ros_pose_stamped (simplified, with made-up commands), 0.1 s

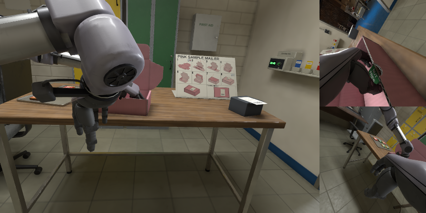R 445 -156 902, -2 11 -99, -16 98 12, 50, tips 15 15 124, 23 79 126, 5 79 126, -14 80 121, -35 80 109. L 662 228 822, 16 30 -94, -88 47 0, 67, tips 15 -7 125, 24 -90 126, 5 -88 126, -12 -41 60, -27 -39 54. Base. Camera 440 -514 1097, 43 84 -33, 90 -43 6
right_pose: {position: {x: 0.4449, y: -0.1559, z: 0.9016}, orientation: {x: 0.083, y: -0.995, z: -0.058, w: 0.006}}
right_gripper: {position: 0.0496}
right_thumb: {thumb_x: 0.0151, thumb_y: 0.0147, thumb_z: 0.1243}
right_index: {index_x: 0.0234, index_y: 0.0791, index_z: 0.1256}
right_middle: {middle_x: 0.0050, middle_y: 0.0794, middle_z: 0.1256}
right_ring: {ring_x: -0.0137, ring_y: 0.0798, ring_z: 0.1214}
right_little: {little_x: -0.0350, little_y: 0.0801, little_z: 0.1092}
left_pose: {position: {x: 0.6615, y: 0.2276, z: 0.8216}, orientation: {x: -0.508, y: 0.844, z: 0.090, w: 0.148}}
left_gripper: {position: 0.0668}
left_thumb: {thumb_x: 0.0149, thumb_y: -0.0069, thumb_z: 0.1246}
left_index: {index_x: 0.0244, index_y: -0.0898, index_z: 0.1257}
left_middle: {middle_x: 0.0050, middle_y: -0.0877, middle_z: 0.1257}
left_ring: {ring_x: -0.0115, ring_y: -0.0410, ring_z: 0.0597}
left_little: {little_x: -0.0274, little_y: -0.0388, little_z: 0.0537}
base: {forward: 0.0000, left: 0.0000, turn_left: 0.000}

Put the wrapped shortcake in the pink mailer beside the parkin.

right_pose: {position: {x: 0.4450, y: -0.1558, z: 0.9017}, orientation: {x: 0.083, y: -0.995, z: -0.058, w: 0.006}}
right_gripper: {position: 0.0499}
right_thumb: {thumb_x: 0.0152, thumb_y: 0.0146, thumb_z: 0.1243}
right_index: {index_x: 0.0237, index_y: 0.0797, index_z: 0.1256}
right_middle: {middle_x: 0.0050, middle_y: 0.0800, middle_z: 0.1255}
right_ring: {ring_x: -0.0140, ring_y: 0.0800, ring_z: 0.1214}
right_little: {little_x: -0.0349, little_y: 0.0802, little_z: 0.1092}
left_pose: {position: {x: 0.6617, y: 0.2277, z: 0.8220}, orientation: {x: -0.508, y: 0.844, z: 0.090, w: 0.148}}
left_gripper: {position: 0.0864}
left_thumb: {thumb_x: 0.0149, thumb_y: 0.0041, thumb_z: 0.1246}
left_index: {index_x: 0.0254, index_y: -0.1008, index_z: 0.1257}
left_middle: {middle_x: 0.0050, middle_y: -0.0987, middle_z: 0.1252}
left_ring: {ring_x: -0.0115, ring_y: -0.0400, ring_z: 0.0651}
left_little: {little_x: -0.0276, little_y: -0.0384, little_z: 0.0571}
